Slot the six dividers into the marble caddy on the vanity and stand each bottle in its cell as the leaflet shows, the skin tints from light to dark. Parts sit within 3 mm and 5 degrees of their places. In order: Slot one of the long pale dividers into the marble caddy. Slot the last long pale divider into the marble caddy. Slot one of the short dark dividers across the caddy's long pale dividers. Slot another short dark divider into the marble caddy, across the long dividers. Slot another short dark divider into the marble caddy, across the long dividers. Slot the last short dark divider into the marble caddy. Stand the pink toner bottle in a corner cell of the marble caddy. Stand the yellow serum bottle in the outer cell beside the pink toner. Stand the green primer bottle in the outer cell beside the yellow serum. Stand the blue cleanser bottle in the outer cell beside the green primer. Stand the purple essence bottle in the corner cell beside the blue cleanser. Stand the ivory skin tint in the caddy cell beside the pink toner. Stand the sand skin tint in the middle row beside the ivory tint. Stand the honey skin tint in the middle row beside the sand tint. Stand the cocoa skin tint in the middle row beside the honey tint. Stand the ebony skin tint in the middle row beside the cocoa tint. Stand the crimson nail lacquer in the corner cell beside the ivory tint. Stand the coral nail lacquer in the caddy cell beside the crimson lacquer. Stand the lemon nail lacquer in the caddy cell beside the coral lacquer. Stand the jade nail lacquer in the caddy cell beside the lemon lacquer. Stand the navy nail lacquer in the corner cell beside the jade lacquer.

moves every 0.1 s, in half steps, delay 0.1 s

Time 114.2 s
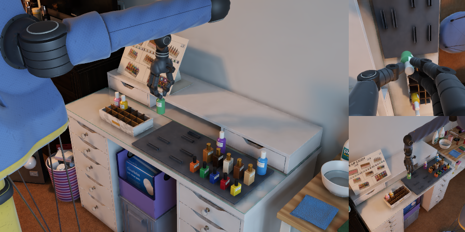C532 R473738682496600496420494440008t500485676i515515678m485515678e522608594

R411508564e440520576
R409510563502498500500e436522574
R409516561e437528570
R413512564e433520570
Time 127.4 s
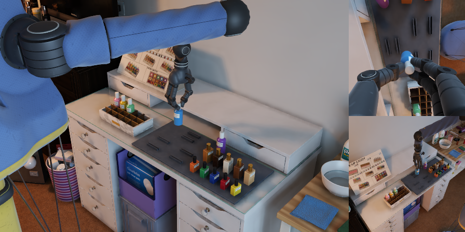C532 R494741662495600497420494440008t500485676i515517678m485514677e535611570

R415502566
R413502566
R415502564e454510580
R415502564e450508579
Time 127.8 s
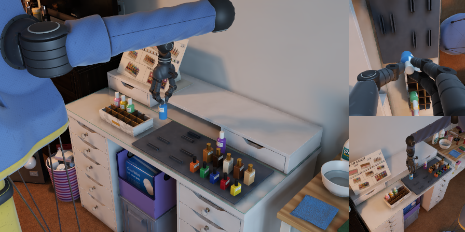C532 R476742677496600496420494440008t500485676i515517678m485514677e526614589

R413504566502498502500
R413510562
R417506562
R422512559500498500500
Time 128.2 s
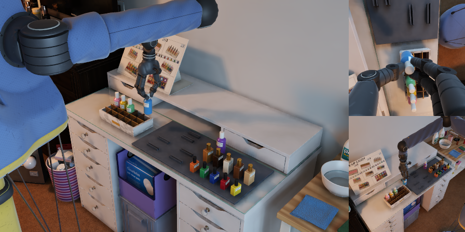C532 R458744692494600496421493439008t500485676i515517678m485514677e514617606

R431514549e442514561
R448514535e455514546
R470510521
R487506507
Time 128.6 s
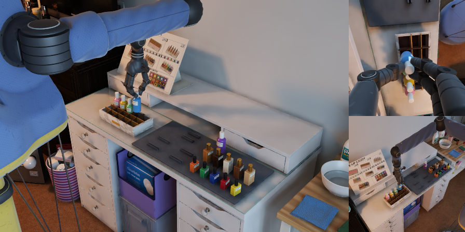C532 R445748702495600495421493439008t500485676i515517678m485514677e502620619

R496502500
hold
hold
R498496500
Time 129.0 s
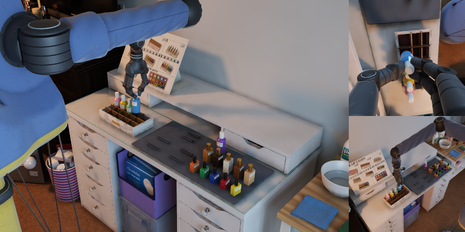C532 R444749703494600496421493439008t500485676i515517678m485514677e501622620

hold
R498500498500504498500
R500510498498510496500
R500520500496510498500
R498528500
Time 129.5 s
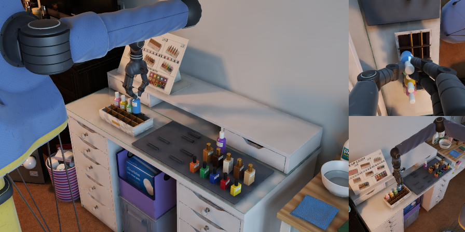C532 R445750703496600496419494442008t500485676i515517678m485514677e501622621

R498534500500502498500
R496538498
R496538498
R498530500
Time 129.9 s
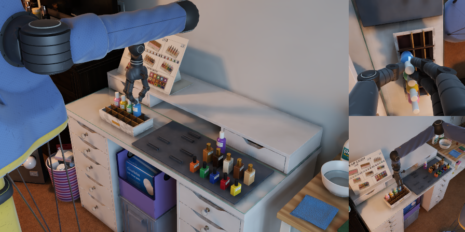C532 R445758703496600495418494444008t500485676i515517678m485514677e499628622

R498516500
R496504498
R496502498t500510496i500488495
hold
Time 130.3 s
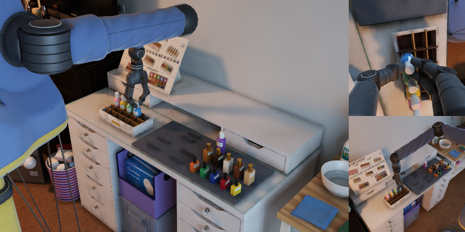C532 R445762703496600495418494444008t500485676i515517678m485514677e498631622

hold
Rt500505498i500494498m500497499
Rt500501500i500500501m500500501
Rt500499500i500501500m500502500
Rt500497500i500503500m500503500
Rt500496500i500504500m500504500
Rt500493500i500506500m500507500
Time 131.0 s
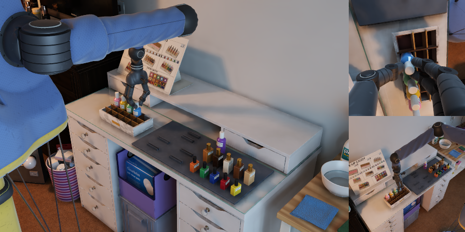C532 R445763703496600495418494444013t500483677i515519678m485517677e498631622

Rt500494500i500504500m500506500
Ri500501499m500503500
hold
hold
R498488500
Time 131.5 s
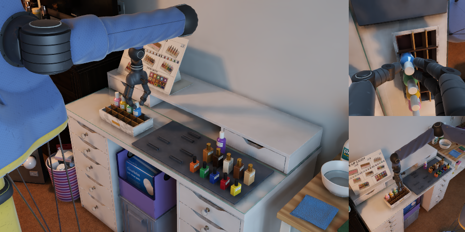C532 R445763703496600495418494444024t500476677i515523678m485522678e498631622

R498470500
R502452496
R511440491e515462491
R530436481
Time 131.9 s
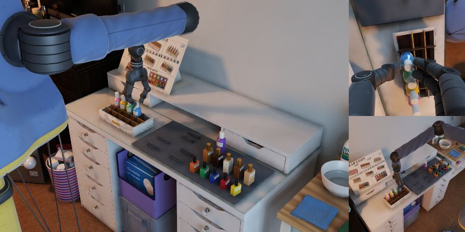C532 R445757702496600495418494443024t500476677i515522678m485522678e499628621

R552440465500500500500
R569450455
R578468447
R582484444
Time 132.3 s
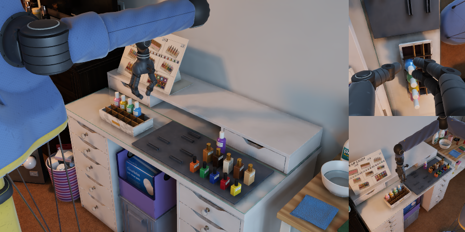C532 R456745695497600496418495443024t500476677i515522678m485522678e510619612

R582494444500500500500e553488435
R584500444e551488435
R584502444
R584504442
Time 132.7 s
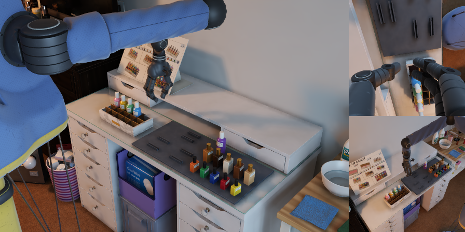C532 R475743683496600496418495443024t500476677i515522678m485522678e521615596

R584506442
R582508442500500498500
R584508442e535500433
R584506444e533496435
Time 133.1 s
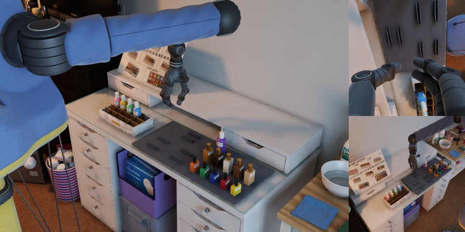C532 R494745670496600496418495443024t500476677i515522678m485522678e531615579

R584504446e531498435
R584506444502500500500e527500430
R584504446
R586506442
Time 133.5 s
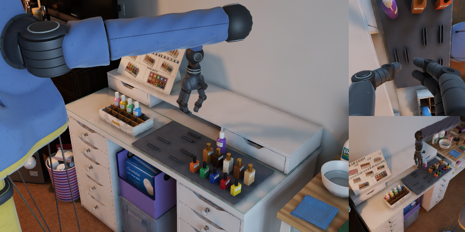C532 R513747657496600497418495443024t500476677i515522678m485522678e537614564

R584510442500502498500
R582508446
R577508449500500498500e513502453
R565508456e508500465
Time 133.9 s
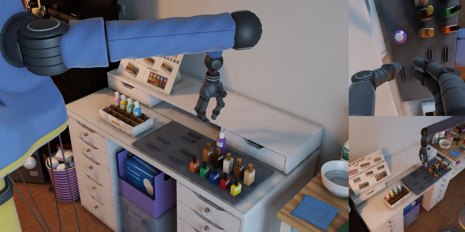C532 R532750644496600498417496444024t500476677i515522678m485522678e542615549

R548506467e509504475
R528504479
R509500493
hold
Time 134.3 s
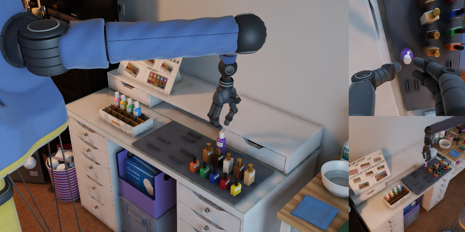C532 R544752637497600498418496444024t500476677i515522678m485522678e543615542

R496496500
hold
R496506500
R496524500
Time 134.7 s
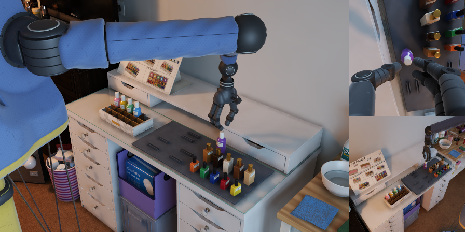C532 R544752636497600498418496444024t500476677i515522678m485522678e543615542

R498540500
R498546500
R496538498
R498522498502500498500
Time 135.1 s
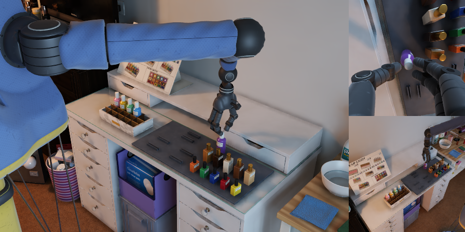C532 R544760637497600497418496444024t500476677i515522678m485522678e542619544

R498508498
hold
hold
R498498500
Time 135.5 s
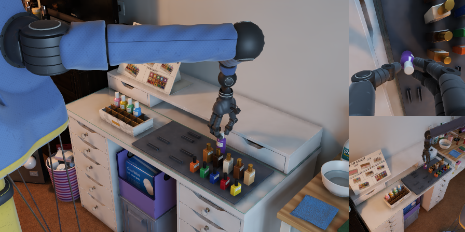C532 R544764636497600498418497443024t500476677i515522678m485522678e542621544

hold
hold
Rt500504500i500497500m500497500
Rt500505500i500496500m500496500
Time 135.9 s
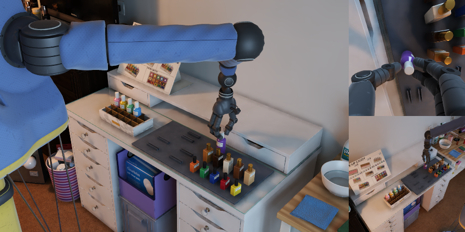C532 R544764636497600498418497444024t500476677i515522678m485522678e542621544

Rt500505500
Rt500505500i500496500m500496500
Rt500505500i500496500m500496500
Rt500505500i500496500
